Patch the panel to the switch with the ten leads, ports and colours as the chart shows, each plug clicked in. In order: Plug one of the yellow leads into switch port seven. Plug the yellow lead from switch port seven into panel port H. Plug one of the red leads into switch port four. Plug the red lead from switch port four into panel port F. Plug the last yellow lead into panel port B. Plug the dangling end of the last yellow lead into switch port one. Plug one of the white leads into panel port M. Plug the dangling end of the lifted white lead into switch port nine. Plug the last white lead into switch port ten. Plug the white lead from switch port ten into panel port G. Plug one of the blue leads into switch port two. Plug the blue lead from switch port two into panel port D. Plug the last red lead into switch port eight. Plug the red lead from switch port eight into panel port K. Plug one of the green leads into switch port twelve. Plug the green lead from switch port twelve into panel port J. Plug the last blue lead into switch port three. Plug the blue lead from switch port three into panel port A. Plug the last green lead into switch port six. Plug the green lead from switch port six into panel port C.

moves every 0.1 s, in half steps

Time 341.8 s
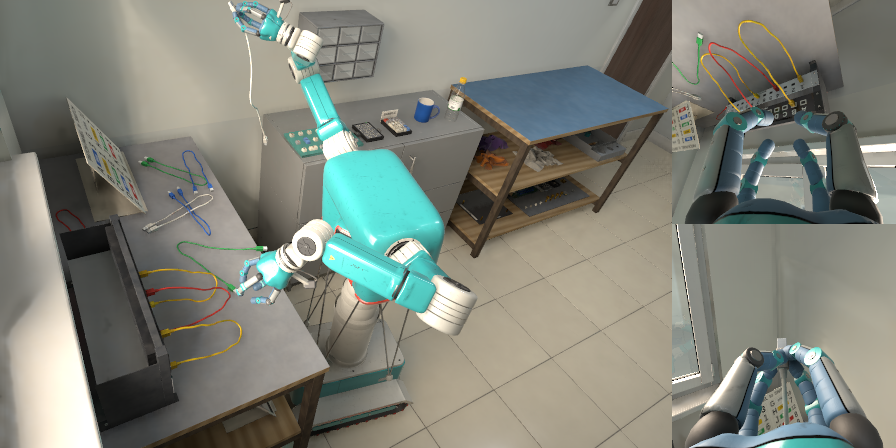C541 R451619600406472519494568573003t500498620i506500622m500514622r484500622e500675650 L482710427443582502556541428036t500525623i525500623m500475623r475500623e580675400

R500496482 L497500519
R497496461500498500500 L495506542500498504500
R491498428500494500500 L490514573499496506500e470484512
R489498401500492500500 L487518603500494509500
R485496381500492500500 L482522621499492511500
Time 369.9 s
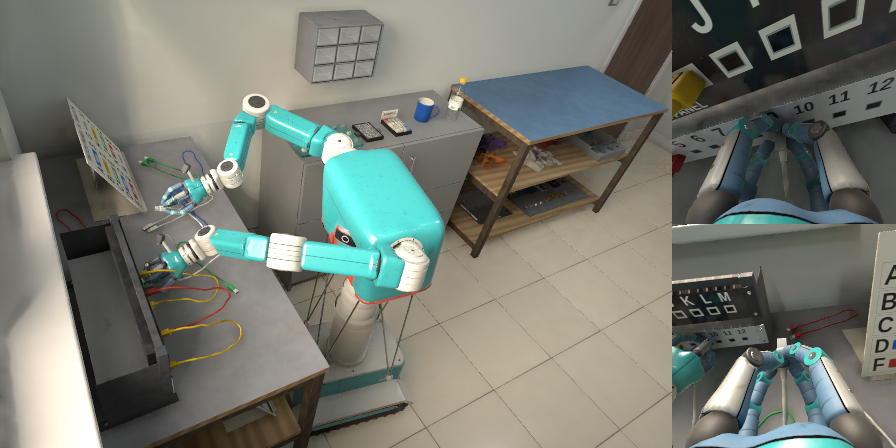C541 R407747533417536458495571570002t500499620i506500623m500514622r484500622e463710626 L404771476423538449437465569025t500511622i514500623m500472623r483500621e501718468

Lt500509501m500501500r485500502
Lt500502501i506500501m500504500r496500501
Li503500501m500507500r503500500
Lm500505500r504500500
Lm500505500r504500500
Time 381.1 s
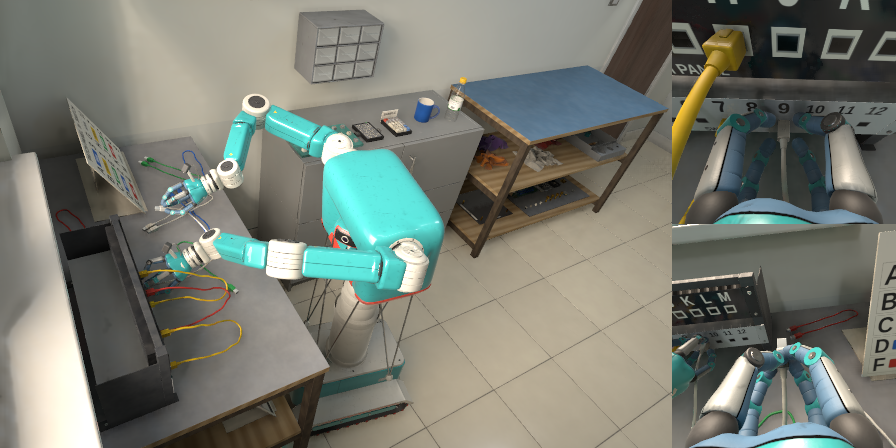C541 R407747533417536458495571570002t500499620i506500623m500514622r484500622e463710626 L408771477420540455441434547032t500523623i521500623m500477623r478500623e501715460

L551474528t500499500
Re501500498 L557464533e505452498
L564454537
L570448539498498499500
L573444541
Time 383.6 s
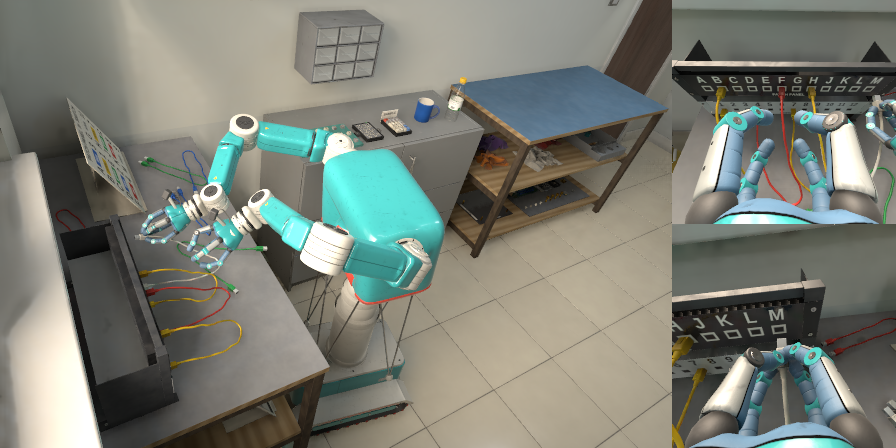C541 R401748503417536457495572569002t500499620i506500623m500514622r484500622e457714596 L444730469426553459433440544036t500525623i525500623m500475623r475500623e521677433

R498496499503498495500
R495494497505498489500
R493492496507498486500
R494494495508498484500
R492494494510498485500
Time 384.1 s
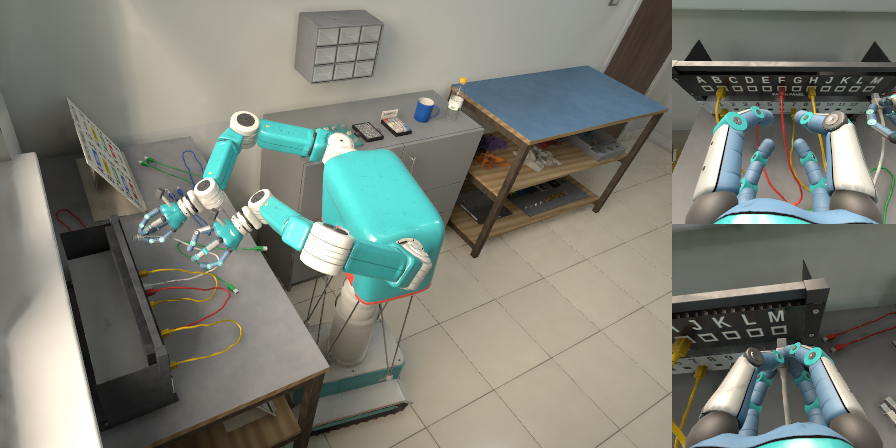C541 R400748502422546457500569573002t500499620i506500623m500514622r484500622e457710595 L444731469426553459433440544036t500525623i525500623m500475623r475500623e521677433

R493494492508498484500
R493494492508498484500
R492494494507498486500
R489494495
R490494493502500496500
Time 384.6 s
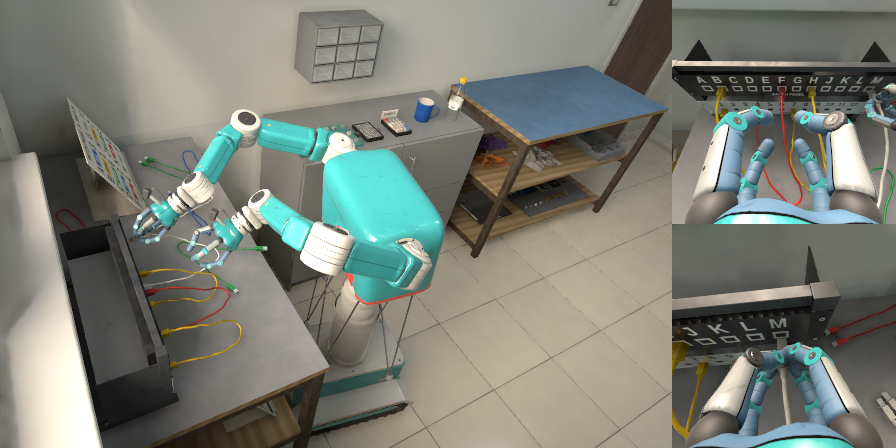C541 R397748500429558459507563577002t500499620i506500623m500514622r484500622e458706590 L444731469426553459433440544036t500525623i525500623m500475623r475500623e521677433

R492496494
R492496494
R493498496
R495496497
Rt500514489i472500477m500473481r529500481
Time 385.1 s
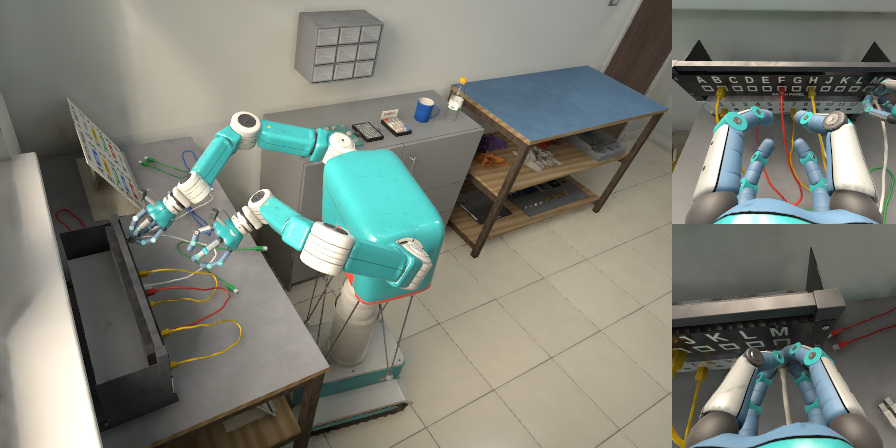C541 R395747498430559460508563578002t500499620i506500623m500514622r484500622e458707587 L444730469426553459433440544036t500525623i525500623m500475623r475500623e521677433

Rt500516487i469500473m500470477r532500477
R498496499499500502500t500518485i467500469m500467474r534500474
Rt500519484i466500467m500466472r536500472
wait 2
R496498498
R495498497
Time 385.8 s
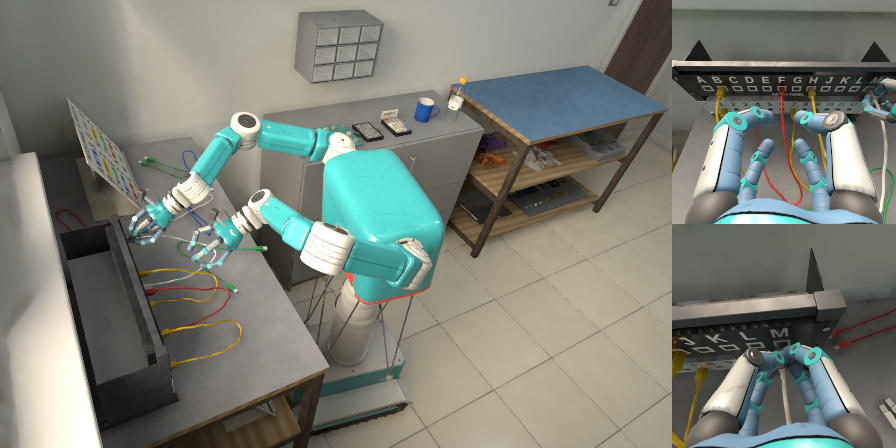C541 R395748498430558460508563577002t500499619i506500622m500514622r484500622e458707587 L444730469426553459433440544036t500525623i525500623m500475623r475500623e521677433

R493498496
R493498496
R489498495
R486498493
R484500492
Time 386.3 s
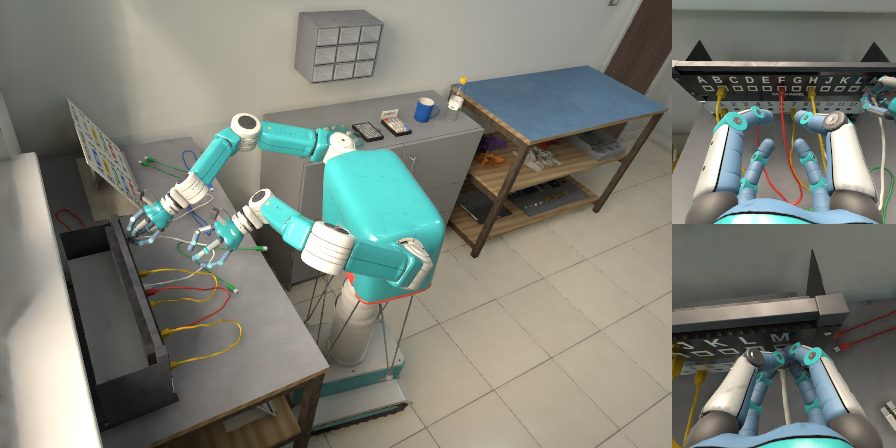C541 R393747497430559460508563578001t500499619i506500622m500514622r484500622e458708586 L444730469426553459433440544036t500525623i525500623m500475623r475500623e521677433

R482500491
R486500493
R486502493
hold
R488500496
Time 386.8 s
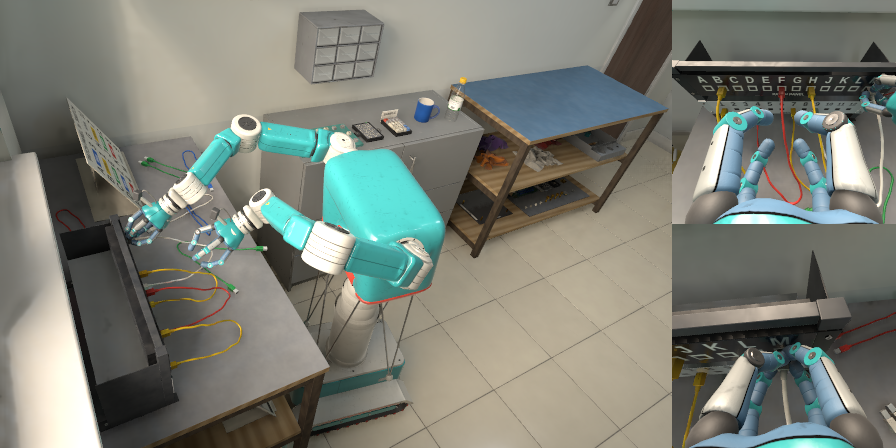C541 R393748497430559460508563578001t500499619i506500622m500514622r484500622e458708585 L445730469426553459433440544036t500525623i525500623m500475623r475500623e521677433

R494500499
R497500501
hold
hold
R497498501
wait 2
R502498501 L507494495510494503500
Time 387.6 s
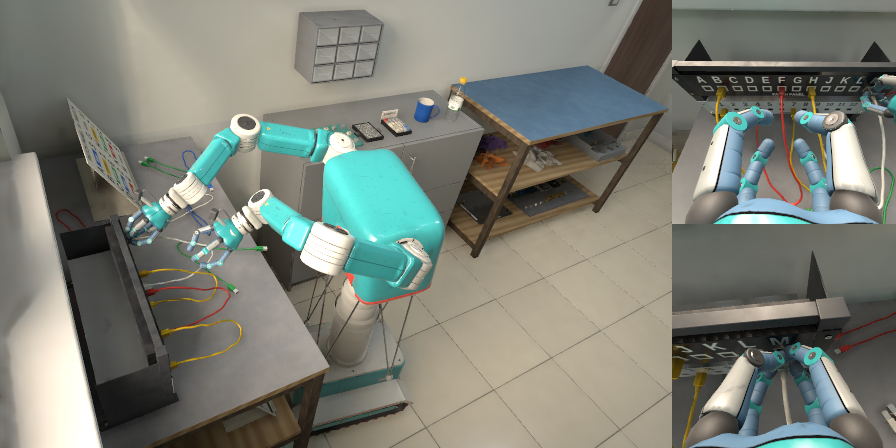C541 R393748497430558459507563577001t500499619i506500622m500514622r484500622e458708586 L444730469426553459433440544036t500525623i525500623m500475623r475500623e521677433

R504496502t500518485i466500468r535500472 L514490485523488507500
R502496501t500510491i475500479m500474481r528500481 L525484472542478514500
Rt500493500i496500494m500492494r511500494 L537478462560466519500
R500496500t500482503i513500500m500506500r497500500 L542474456571458520500
R500496500t500480505i515500501m500508501r494500501 L544474453575454520500
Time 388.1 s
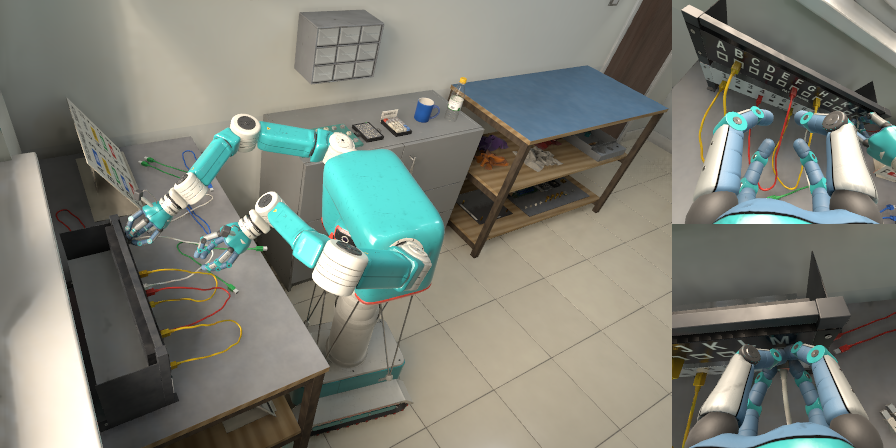C541 R393748497430558459507563577009t500494619i509500621m500515622r483500622e458708586 L451726461427560466437422496036t500525623i525500623m500475623r475500623e530679420

R502496501m500508502r494500501 L544474453574452517500
R505496503m500506502r495500501 L544474453575452515500e565512441
R507494504t500491503i505500502m500502501r498500501 L544474453574450512500
R511492505t500491503i503500501r501500500 L545474451572448509500
R523484512m500499500 L544474453571446506500
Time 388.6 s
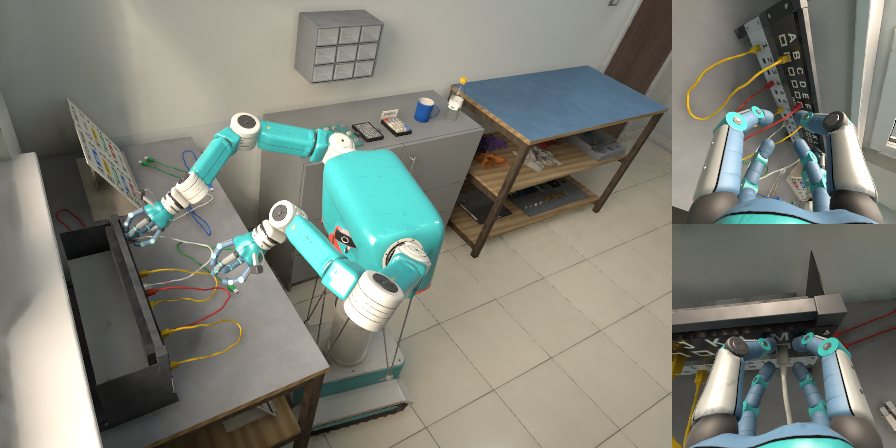C541 R394747498429558459507563577031t500478623i522500623m500523624r477500624e458707587 L463720448432570479468445423036t500525623i525500623m500475623r475500623e547683404

R537476521t500496501 L543474454571444506500
R549468527t500502500 L543474454570442503500
R556464532t500500499i503500500m500503500r497500500 L544472453569442501500
R563462536495504497500t500500499 L545472451568440498500e565504481
R559462538488510492500i502500500 L542474452564440496500
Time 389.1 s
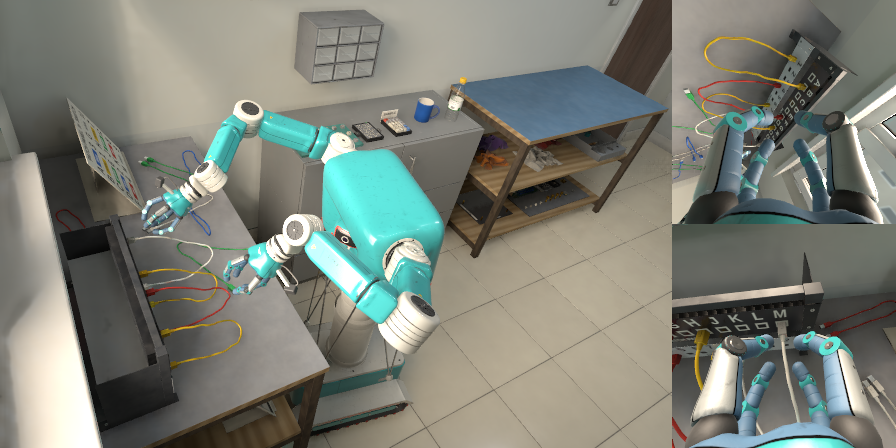C541 R407739505429558459509564576035t500476624i524500623m500524624r477500623e459701598 L475714435438578492520506402036t500525623i525500623m500475623r475500623e565686396

R538466537471522481500 L538476459558444495500
R513476531454534471500 L534480463550452494500
R495480529444544463500 L524484474537466494500
R488480528440548459500 L514490485521478497500
R487480527436550457500e501514525 L508494493510490498500
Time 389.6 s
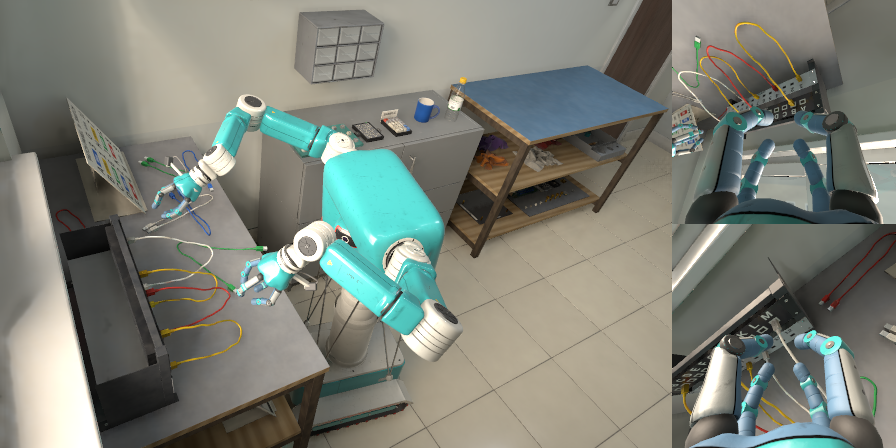C541 R411733514432560458549580535037t500475623i525500623m500525624r475500623e459702608 L482710426442582501556540427036t500525623i525500623m500475623r475500623e575687394

R485482526438552458500
R485480526440552459500
R485480526440552459500
R486482529439552456500
R487484527441552457500
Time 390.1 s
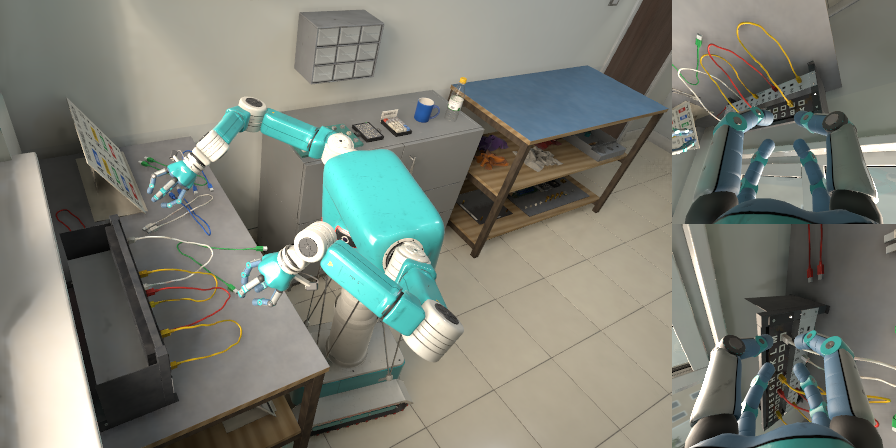C541 R406729521435562455576552462037t500475623i525500623m500525624r475500623e460707614 L483710426443582502556541428036t500525623i525500623m500475623r475500623e575688394

R486486524444554456500
R487488522444554456500
R488492523442554455500
R488496525442554455500
R488502523444554454500
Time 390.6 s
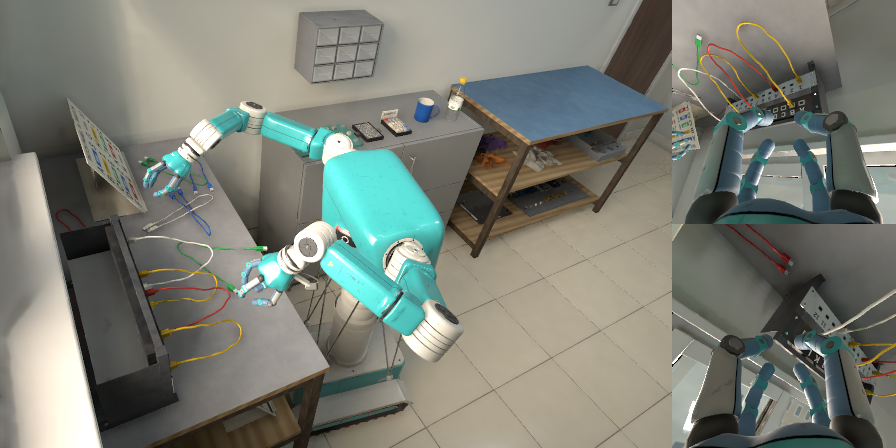C541 R402727527439564453552488415037t500475623i525500623m500525624r475500623e460712618 L483710426443582502556541428036t500525623i525500623m500475623r475500623e575688394

R488504523444554454500e501518512
R489508521444556454500e503516513 Le502498501
R489512521444556454500 L502496501
R490514520446554455500
R490522520445554453500
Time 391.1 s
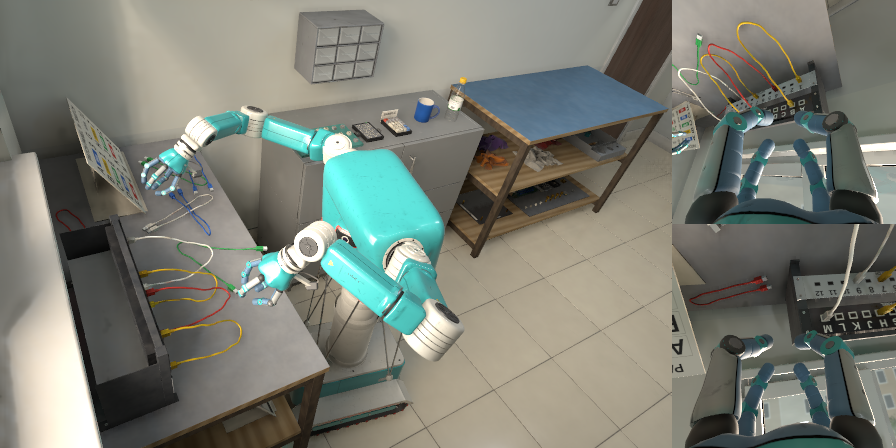C541 R399730533442565451490434425037t500475623i525500623m500525624r475500623e460718621 L483710426443582502556541428036t500525623i525500623m500475623r475500623e575687394

R488522519445556453500
R490524520446556451500
R491524518448556452500
R491526518451556451500
R490526520451556451500
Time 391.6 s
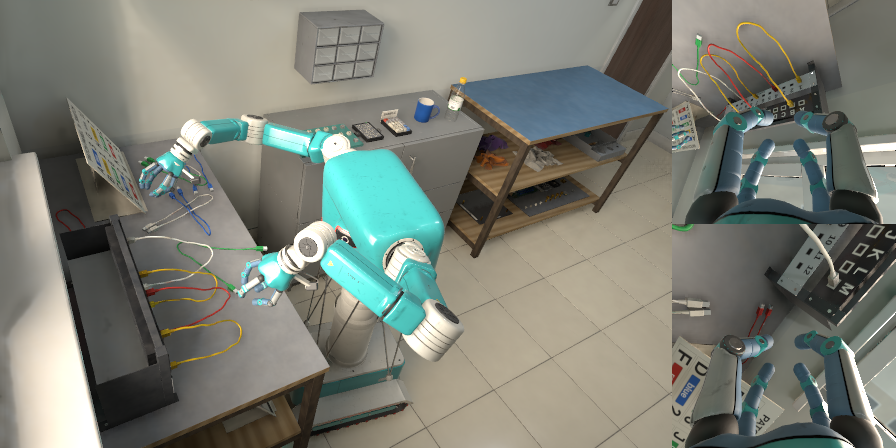C541 R396738538446566448430430483037t500475623i525500623m500525624r475500623e461727623 L483710426443582502556541428036t500525623i525500623m500475623r475500623e575687394

R490526520449558450500e506526510
R490526520450558448500
R490526520452558449500
R491526518452558449500
R490524520454558448500
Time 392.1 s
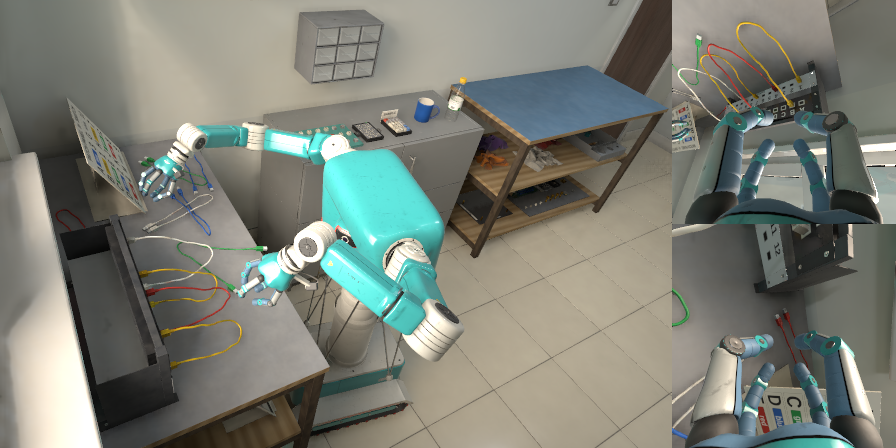C541 R393745543449567446416478550037t500475623i525500623m500525624r475500623e463735625 L482710426443582502556541428036t500525623i525500623m500475623r475500623e575687394

R490526520454558448500
R491526518454558448500
R491528518458556450500
R491532518461552452500
R496540513470542462500e509526504
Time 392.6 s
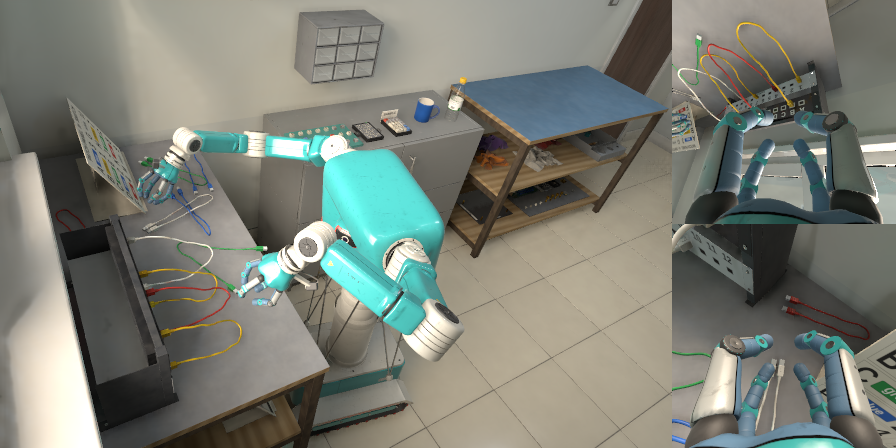C541 R390754548454569444458538582037t500475623i525500623m500525624r475500623e464743624 L483710426443582502556541428036t500525623i525500623m500475623r475500623e575687394

R497550510479530474500e512526508
R499562506487516485500
R499566502
R502554501
R502536501
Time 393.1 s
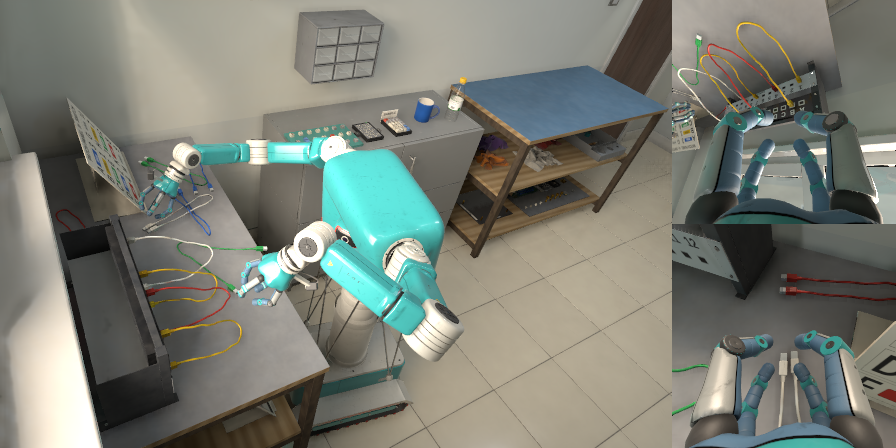C541 R389770549455569443475552582037t500475623i525500623m500525624r475500623e467751625 L482710426443582502556541428036t500525623i525500623m500475623r475500623e575687394

R502516501
hold
hold
hold
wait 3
R513508506500502500500
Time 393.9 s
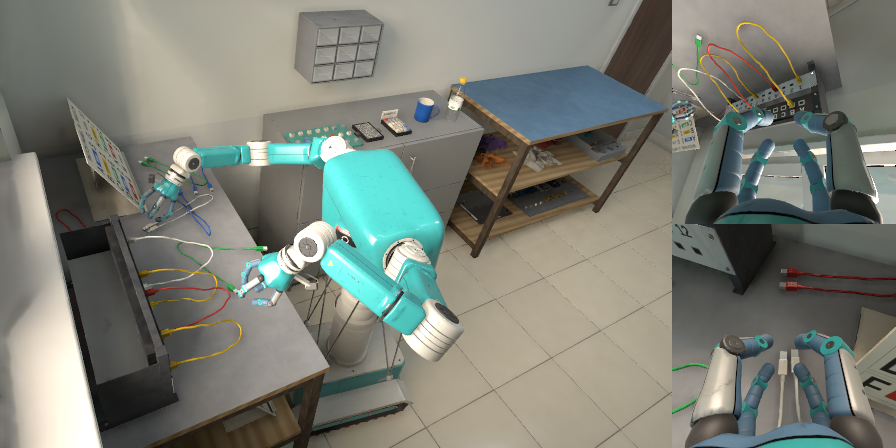C541 R390772549454569443475551582037t500475623i525500623m500525624r475500623e468752625 L483710426443582502556541428036t500525623i525500623m500475623r475500623e575687394

R524520514500504500500
R530530520500506500500
R530532520499506502500
R524532514
R515528510500502500500
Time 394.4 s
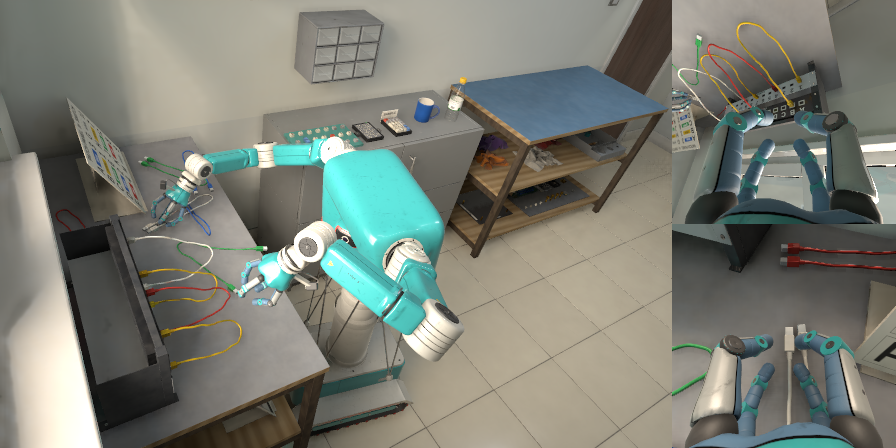C541 R396781554452568445478551583037t500475623i525500623m500525624r475500623e474757632 L483710426443582502556541428036t500525623i525500623m500475623r475500623e575687394

R506522505
R500518504
R492510507
R488502510
R487494512m500501500
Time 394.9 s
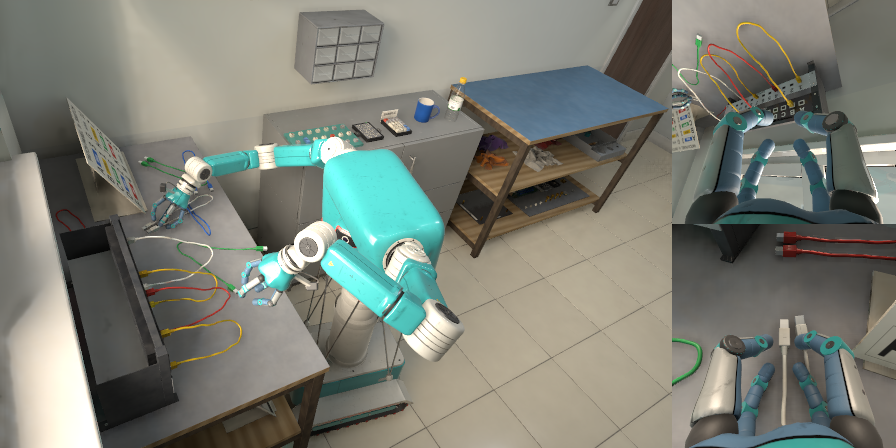C541 R395785555452568445479551583035t500475623i525500623m500524623r475500623e475759632 L483710426443582502556541428036t500525623i525500623m500475623r475500623e575687394

R490488511
R494476504
R496464494
R492458480
R487462471
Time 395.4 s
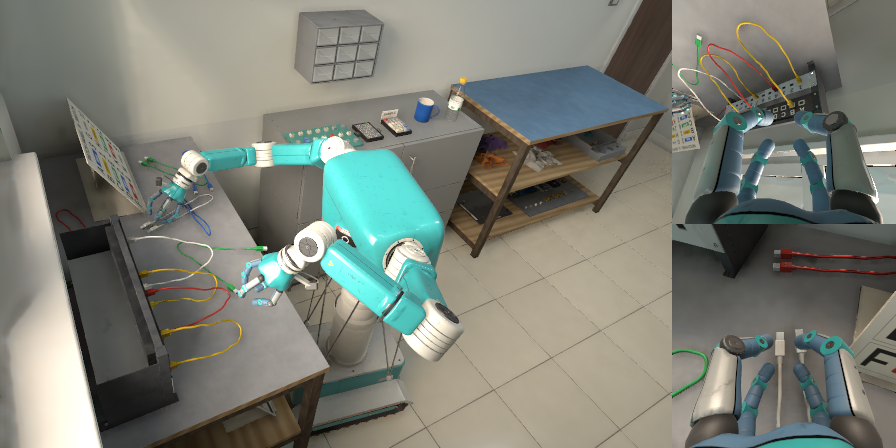C541 R392777554452568445479551583036t500475623i525500623m500525623r475500623e472756631 L483710426443582501556541428036t500525623i525500623m500475623r475500623e575687394

R487468471e480482477
R489474477e485484481
R495484488
hold
R502496501
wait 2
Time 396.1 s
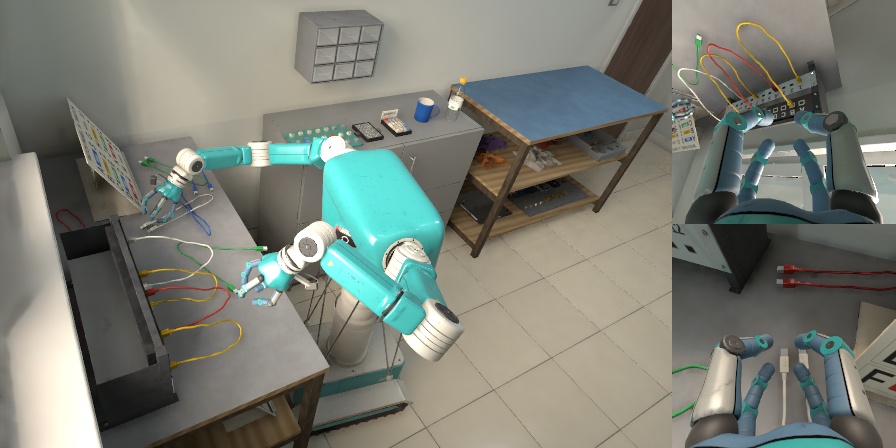C541 R390774550452568445479551583036t500475623i525500623m500525623r475500623e469753626 L483710426443582502556541428036t500525623i525500623m500475623r475500623e575687394

hold
hold
R500512500
R500528500
R502536501498500499500
R502536501
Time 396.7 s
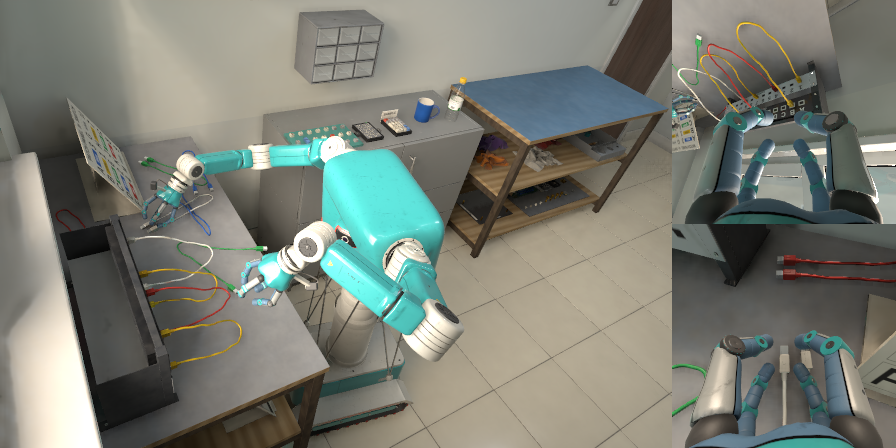C541 R390780550452568445479552583036t500475623i525500623m500525623r475500623e470755626 L483710426443582502556541428036t500525623i525500623m500475623r475500623e575687394

R502530501
R500522500
R502512501
R502506501
hold
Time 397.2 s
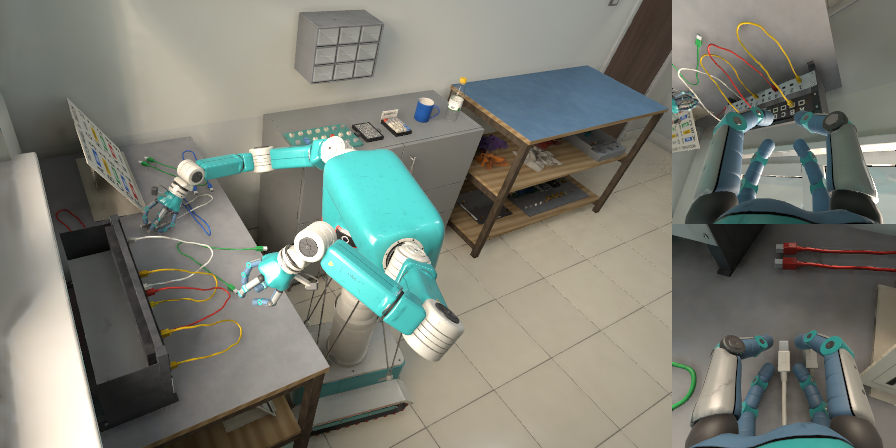C541 R390785550452568445479552583035t500475623i525500623m500524623r475500623e471758625 L483710426443582502556541428036t500525623i525500623m500475623r475500623e575687394

Rt500505500i495500500m500496500r504500500
R502502501r505500500
Rt500505500i494500500m500496500r505500500
R504504502t500505500i494500500m500496500r505500500
R504504502499498502500t500505500i494500500m500496501r505500500
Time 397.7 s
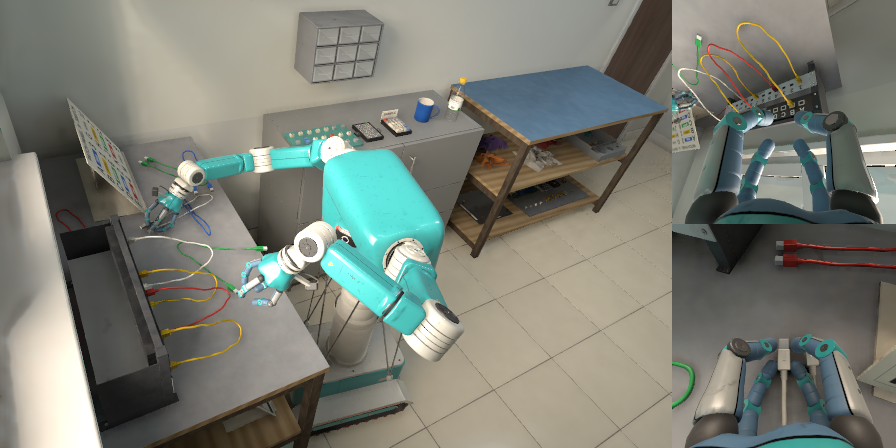C541 R391786550452568445479552583023t500482623i518500624m500518623r482500623e471758626 L483710426443582502556541428036t500525623i525500623m500475623r475500623e575687394

R502504501t500505500i494500500m500496501r504500501
R501504503500500500500t500505500i494500500m500502500r499500500
R502506501t500505500i494500500
Rt500505500i494500500
R501506503t500505499i494500499
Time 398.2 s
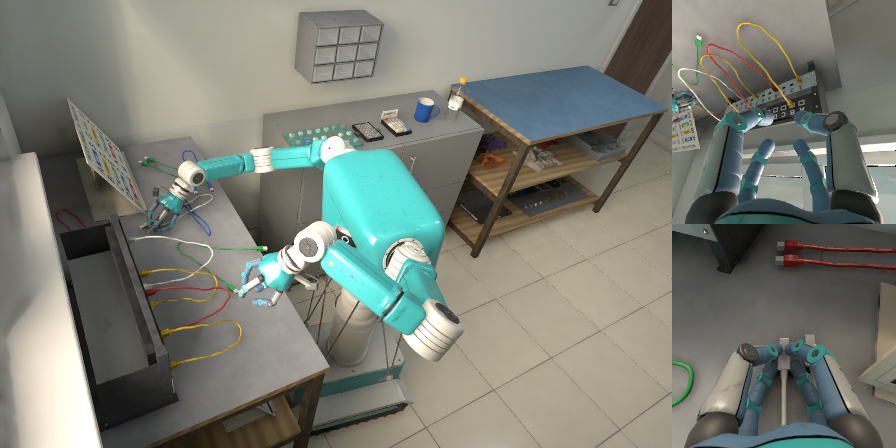C541 R391786550452567444478552582015t500489623i510500624m500517622r483500622e472759626 L483710426443582502556541428036t500525623i525500623m500475623r475500623e575687394

Rt500505500i493500499m500502501
Rt500505500i494500499
Rt500505500i499500499
Rt500506500i499500499
Rt500507499
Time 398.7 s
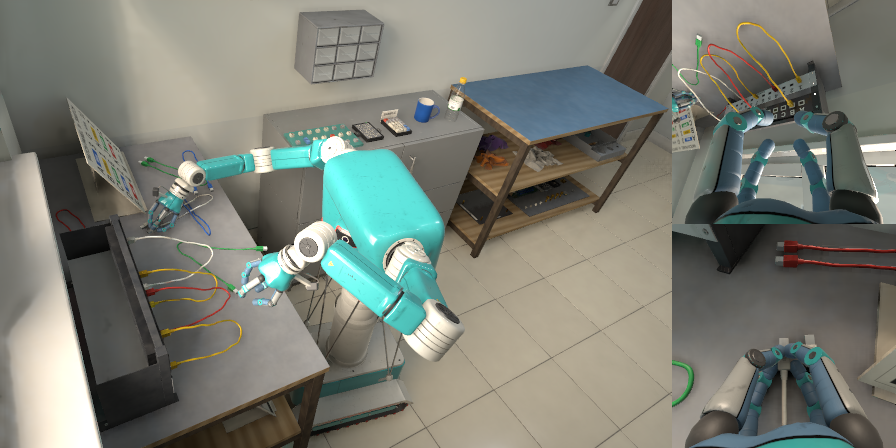C541 R390786550451567444478552582010t500494625i509500624m500518622r483500622e472759626 L483710426443582502556541428036t500525623i525500623m500475623r475500623e575687394

R502504501t500512493i482500490m500487494r513500494
R501500503t500521484i469500478m500474484r526500484
R501490503t500517488i475500484m500479489r520500489
R503478504i475500483m500480489r520500489
R502458501t500516489i475500483m500479488r520500488
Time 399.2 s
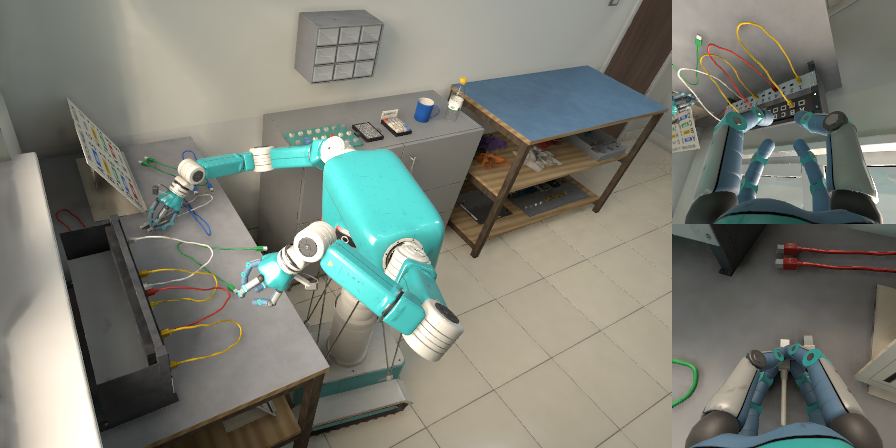C541 R391783550452568445478552583007t500496623i506500624m500516622r485500622e471758626 L482710426443582502556541428036t500525623i525500623m500475623r475500623e575687394

R500446500t500517488i474500481m500477487r521500487
R502450501t500518487i473500480m500476486r523500486
R502462501i472500479m500475485
R500478500t500519486i471500477m500474484r525500484e496486504
Rt500520486i470500477m500473483
